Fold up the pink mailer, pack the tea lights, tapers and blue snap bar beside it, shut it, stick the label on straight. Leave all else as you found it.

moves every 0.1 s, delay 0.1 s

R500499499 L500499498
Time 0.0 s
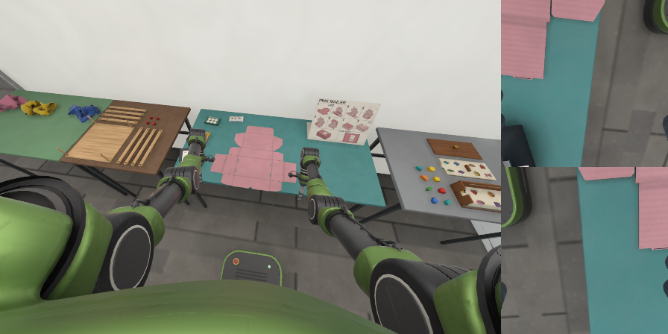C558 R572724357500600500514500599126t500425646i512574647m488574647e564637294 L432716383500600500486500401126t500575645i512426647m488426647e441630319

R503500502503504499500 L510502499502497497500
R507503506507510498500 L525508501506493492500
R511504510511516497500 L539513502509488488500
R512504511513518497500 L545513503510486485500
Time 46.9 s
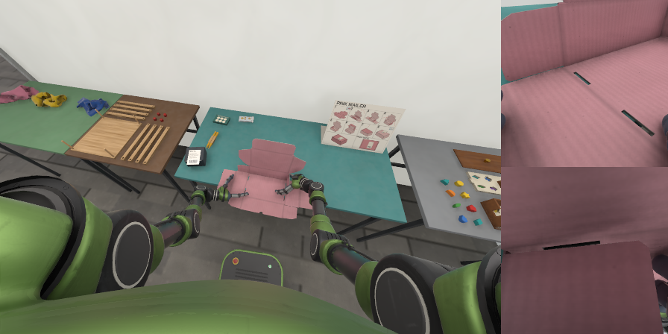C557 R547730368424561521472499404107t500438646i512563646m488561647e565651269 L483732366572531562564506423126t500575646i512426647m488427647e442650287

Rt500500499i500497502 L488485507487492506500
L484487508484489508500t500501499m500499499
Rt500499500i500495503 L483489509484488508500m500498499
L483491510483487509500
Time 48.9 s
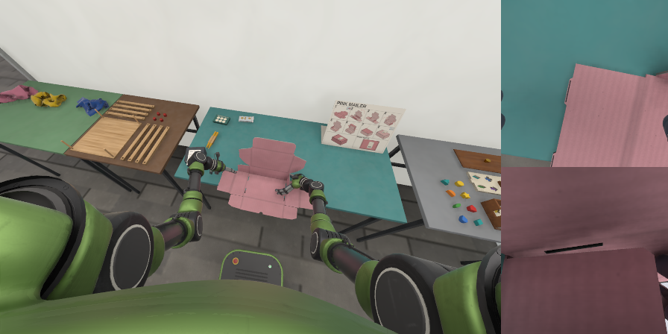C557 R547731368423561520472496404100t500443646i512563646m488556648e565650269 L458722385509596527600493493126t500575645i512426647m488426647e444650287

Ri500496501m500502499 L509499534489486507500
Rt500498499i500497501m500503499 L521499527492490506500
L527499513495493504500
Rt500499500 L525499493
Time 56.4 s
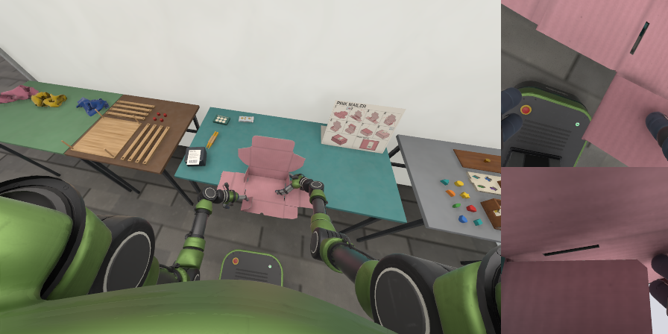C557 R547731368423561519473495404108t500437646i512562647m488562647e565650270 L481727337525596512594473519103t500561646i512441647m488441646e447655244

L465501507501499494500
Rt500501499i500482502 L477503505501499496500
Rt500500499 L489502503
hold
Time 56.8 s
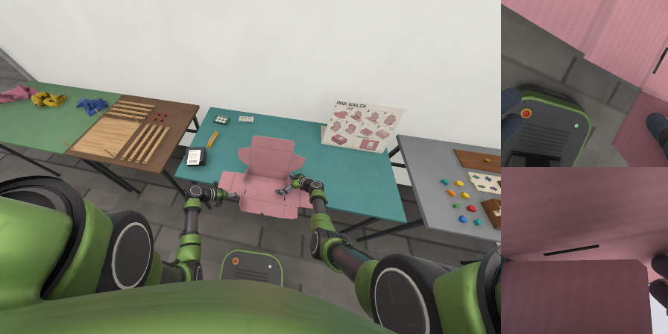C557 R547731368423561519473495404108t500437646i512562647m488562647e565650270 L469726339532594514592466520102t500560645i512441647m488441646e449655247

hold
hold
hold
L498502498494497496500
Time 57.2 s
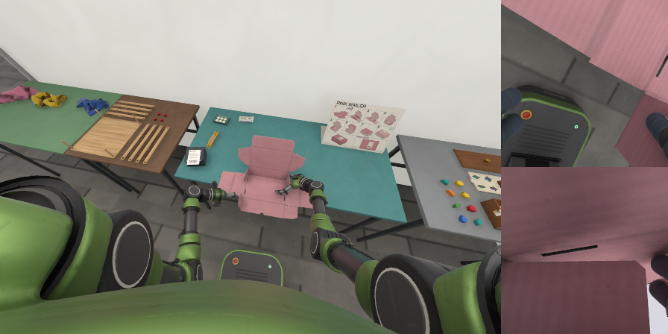C557 R547731368423561519473495404108t500437645i512562646m488562647e565650270 L468726340532594514592465520102t500560645i512441647m488441646e449655248

Rt500500501 L497504496489494492500
Ri500483504 L495506495485491488500
L496507495483490488500
Rt500501501i500482504 L496507495483490487500
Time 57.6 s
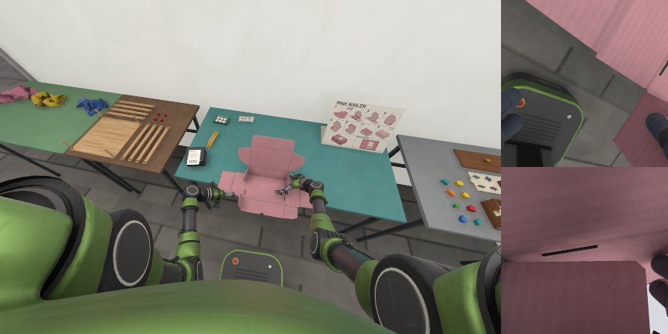C557 R547731368423561519473495404109t500436645i512562646m488562647e565650270 L467727338538592507588461528102t500560645i512441647m488441646e449655250

L496507495483490488500
Rt500502500 L495507494484490488500
L495507494484490488500
L496507494483491488500
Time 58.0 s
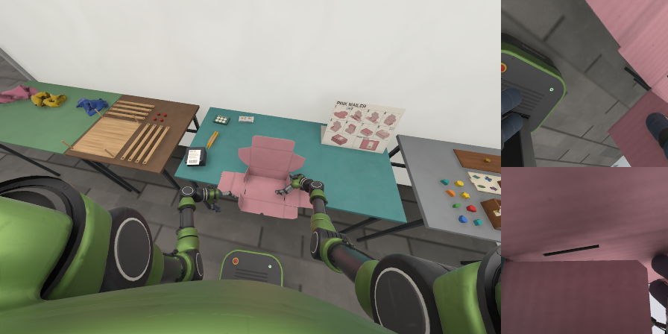C557 R547731368423561519473495404108t500437646i512562647m488562647e565650270 L466729336552585494577457546102t500560645i512441647m488441646e448656255

L496507494483491488500
L496507494483491488500
L496507494484490488500
Ri500481503 L496507494484490488500
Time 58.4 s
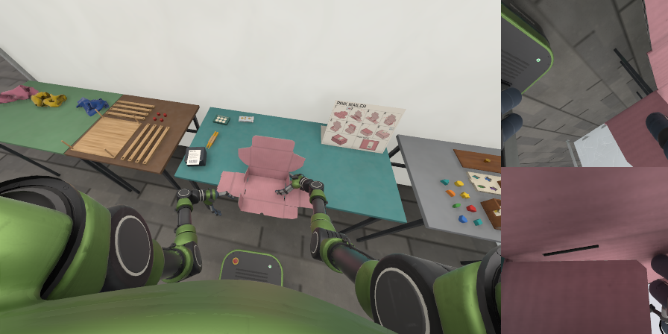C557 R547731368423561519473495404107t500438646i512562647m488562647e565650270 L465731333564575485565457563102t500560645i512441647m488441646e445656261

Rt500499500 L497507494485489488500
L499508496487487490500
L501510498490484491500
L504511500493481493500
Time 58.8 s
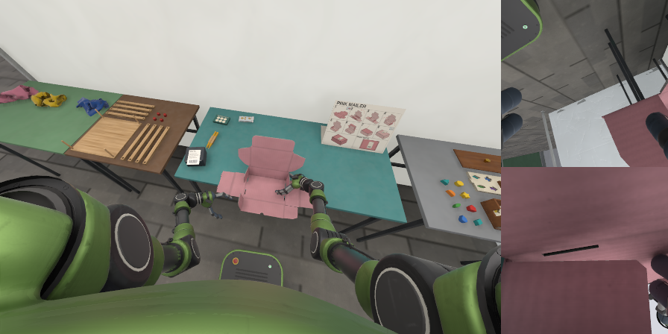C557 R547731368423561519473495404108t500437645i512562647m488562647e565650270 L464733331577562482549462578102t500560645i512441647m488441646e443655265

L506512500495479494500
L507512501495479495500
L507512502496478495500
L507512503496478495500
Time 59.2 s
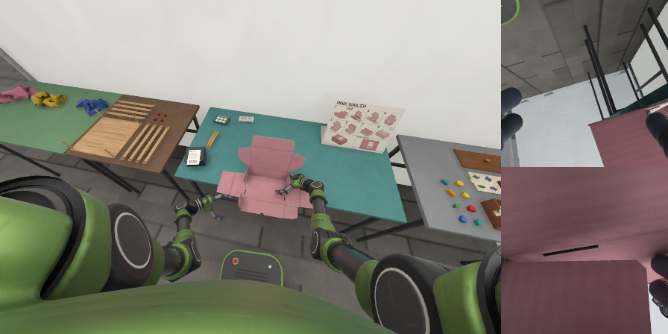C557 R547731368423561519473495404108t500437645i512562647m488562647e565650270 L466737332583555494530465589102t500560645i512441647m488441646e445655262

L507511502496478495500
Rt500501500i500481502 L507512502496478495500
L508511502496479494500
L508511505496480494500
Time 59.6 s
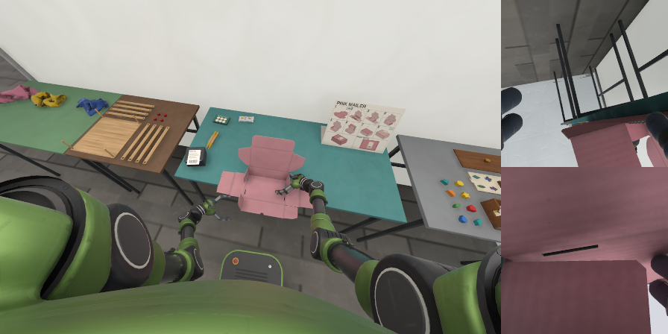C557 R547731368423561519473495404108t500437645i512562647m488562647e565650270 L469741333586549515501469595102t500560645i512441647m488441646e448656256

L508509509497482495500
L510507516498485496500
L511504522500489497500
Ri500481503 L511500525503491497500
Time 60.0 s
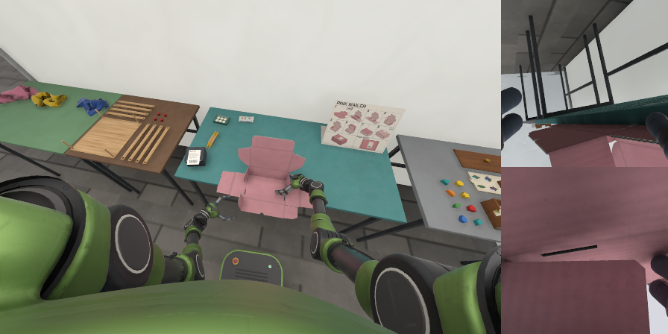C557 R547731368423561519473495404107t500437645i512562646m488562647e565650270 L472744336584545532478473594102t500560645i512441647m488441646e449656253

L510496523507492497500
L510492516512491498500
Rt500500501i500481504 L509488510516490498500
L509485503518489498500
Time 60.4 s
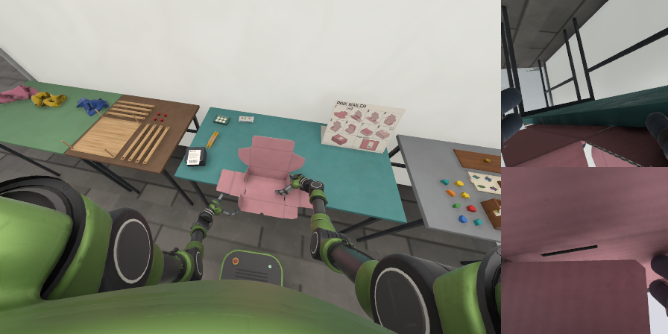C557 R547731368423561519473495404108t500437645i512562646m488562647e565650270 L475743344581539543468468589102t500560645i512441647m488441646e447656257

L509482499518490498500
L510478494516493498500
Rt500502500 L511476492512497498500t500500501
L511474494505504497500
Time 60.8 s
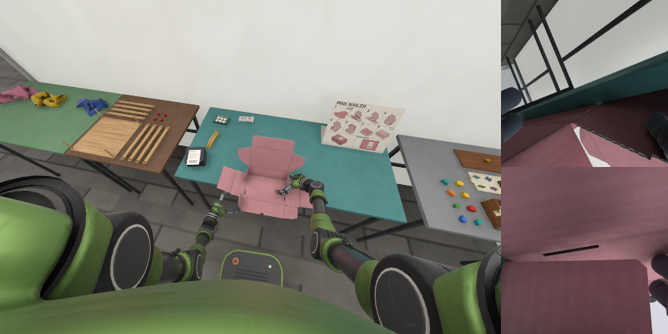C557 R547731368423561519473495404109t500436646i512562647m488562647e565650270 L478737344576527559457452577102t500560645i512441647m488441646e447656255

L510475499497510496500
L509477506491515496500
L509478512488517498500t500502500
L510480518486518500500m500500501
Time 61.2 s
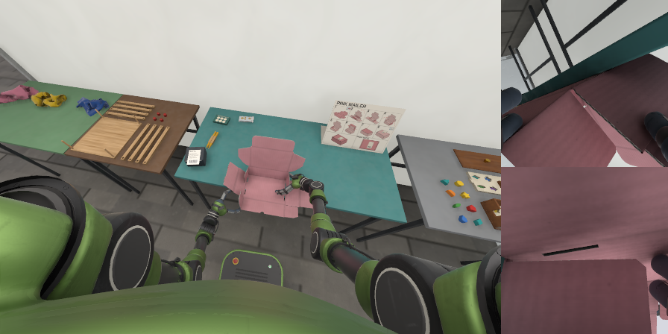C557 R547731368423561519473495404107t500438646i512562647m488562647e565650270 L482728343582523553462453580102t500560646i512441647m488441646e448655248

Ri500480503 L510481522486518503500t500501499
L511482527488518506500
R496509497t500499500 L512483529491518509500t500499500i500502500m500506501
R496508497 L512485530495517512500t500494501i500506501m500511502
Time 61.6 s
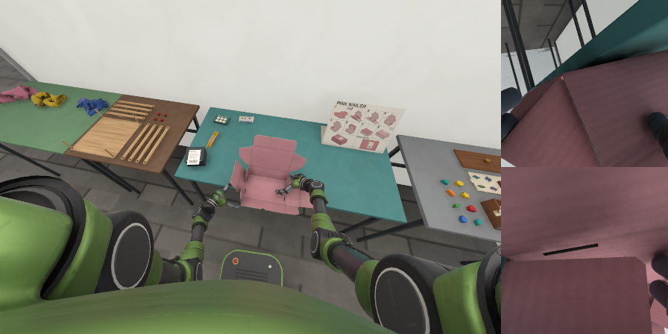C557 R547731368423561519473495404107t500438646i512562647m488562647e565650270 L486723349590532530481465592106t500561646i512441647m488436646e448656250

Ri500480503 L511487527499515515500t500491502i500508501m500514502
R496508496 L509487521503511517500t500494501i500506501m500512502
Rt500501500 L508486515508507518500t500499500i500503500m500508501
Rt500502500 L506485509512503517500t500504499i500502500m500504500
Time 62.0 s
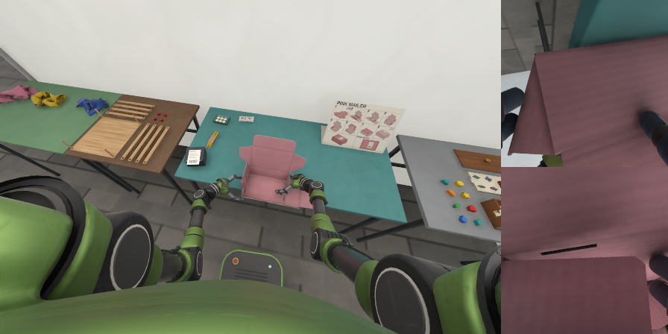C557 R547731368423560520472495404108t500436645i512561647m488562647e565651269 L489719356587548513504466594095t500554647i512443647m488440647e447656258

Ri500483502 L506486504514502517500t500505499i500501500
Rt500503501i500484502 L506486500516502515500t500505500m500503501
R496509496t500503501i500485502 L506488498518502513500t500504500i500501501
L507490496520503511500m500504501
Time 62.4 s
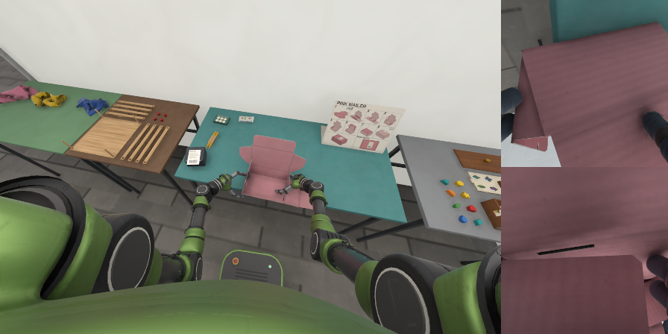C557 R547731368423560521471496404108t500436645i512559647m488562647e565651269 L490715358576562519515455588102t500558646i512441646m488438646e448656253

Rt500503501i500486502 L507491495520504509500t500499500i500503501m500506501
Ri500487502 L506493496518504508500t500495501i500507501m500509502
Rt500503502 L505495497514504506500t500491501i500510501m500512502
Ri500488502 L504497499t500491501i500510501m500513502
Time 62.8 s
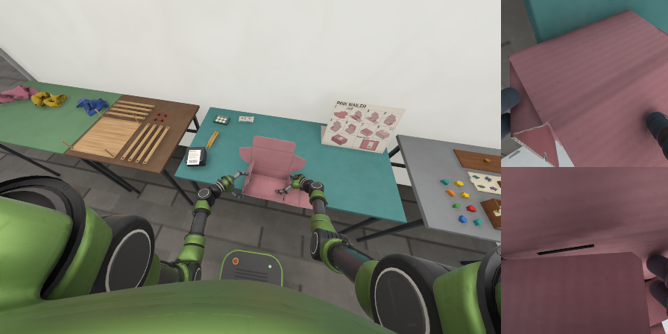C557 R547731368423560521471496404106t500437645i512559647m488562647e565651270 L492712357570565531525438575105t500560646i512440647m488436646e447655247

Ri500489502 L503499500t500492501
Rt500503501 Lt500496500m500510501
Ri500489502 Lt500501500i500505501m500506501
R496509495i500490502 Lt500501500
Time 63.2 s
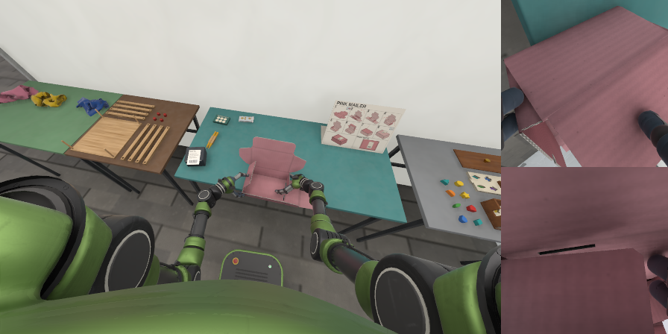C557 R547731368423560521471496404106t500437646i512560647m488562647e565651270 L492711357568565534528434570095t500554647i512443647m488441647e447655245

Rt500502500 Lt500502499i500503500m500505500
Lt500503499m500504500
Ri500491501 L502500502t500504499i500502500m500503500
Ri500492501 L502500507500502500500t500504500i500501500
Rt500501500 L502500512500504500500
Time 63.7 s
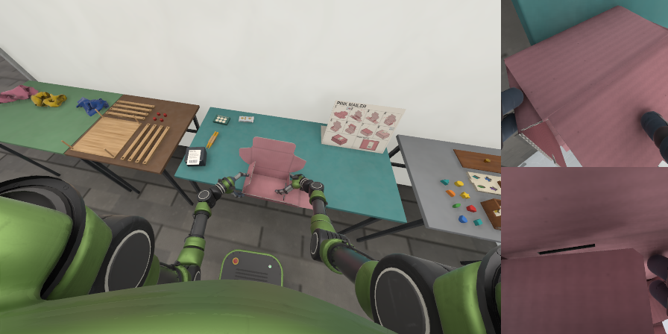C557 R547731368423560521471496404105t500438646i512559647m488562647e565651269 L492711356568565534528434570099t500557646i512442647m488440646e447655245

Rt500501500i500493502 L502500515501505500500t500502500m500504501
L501501515501504500500m500504501
R497510495i500494502 L501501511t500501500
Ri500495502
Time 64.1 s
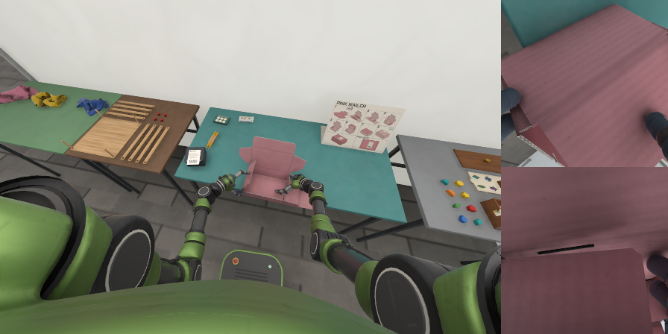C557 R547731368423560522470496405106t500437645i512559647m488562647e565651270 L493711360570565531531434568104t500560646i512440646m488437646e447656250

Rt500501501i500496502
Ri500497501 Lt500498500i500505501m500508501
R496511495 Lt500496500i500506501
R496510495i500498501 Lm500509502
Ri500499501 L501502504501502501500t500497501m500508502
L504503506499507504500t500499501i500505501
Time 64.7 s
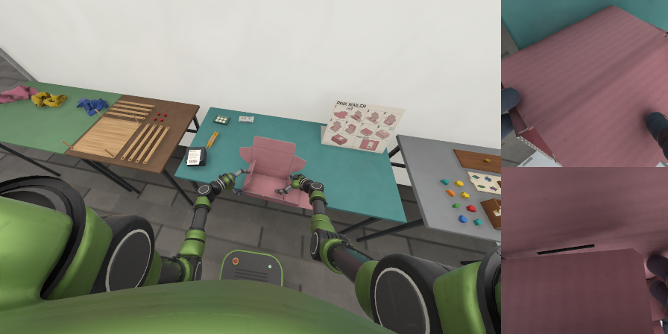C557 R547731368423559522470496405107t500436645i512559647m488562647e565651270 L493711361570565530531434569104t500560645i512440646m488436645e447656252

Ri500500501 L507504509497512507500i500504501m500507502
Rt500503501 L507504510496513508500t500501500m500506501
Ri500501501 L506504509497511507500
Ri500502500 Lt500498500i500506501m500509501
